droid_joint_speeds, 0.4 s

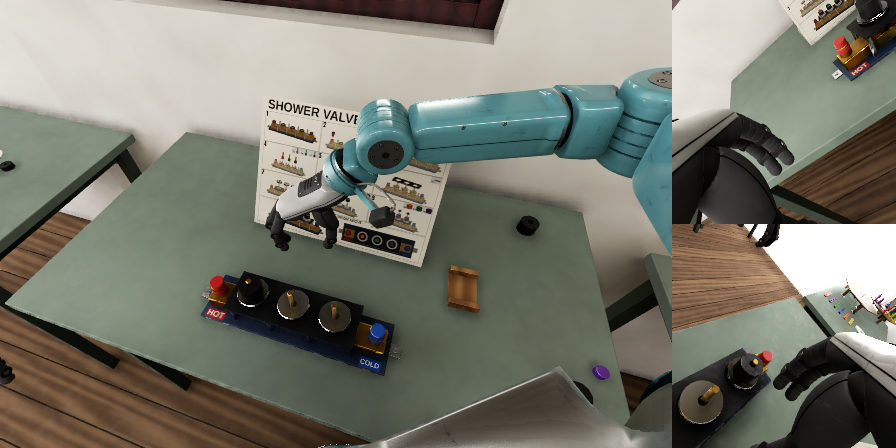R joints 86 44 -96 112 81 -45 1, 426 -79 200, 0 1 -100, 37 93 1, 55, tips 15 12 125, 24 82 126, 6 81 125. L joints 54 99 -82 125 72 -25 7, 341 389 154, 0 0 -100, -90 44 0, 56, tips 15 -11 124, 24 -82 126, 6 -83 125. Torso joints 409. Base. Head -19 50. Camera 111 -25 621, 61 -20 -77, -32 -95 0

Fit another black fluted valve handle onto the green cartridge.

[-0.01, 0.76, 0.04, 0.26, 0.18, 0.01, -0.30, 0.43, 0.000, 0.000, 0.000, 0.000, 0.000, 0.000, 0.000, 0.000, 0.000, 0.00, 0.00, 0.00, 0.00, 0.01, 0.00, 0.00, 0.42, 0.000, 0.000, 0.000, 0.000, 0.000, 0.000, 0.000, 0.000, 0.000, -0.002, 0.000, 0.000, 0.000, 0.00, 0.00]
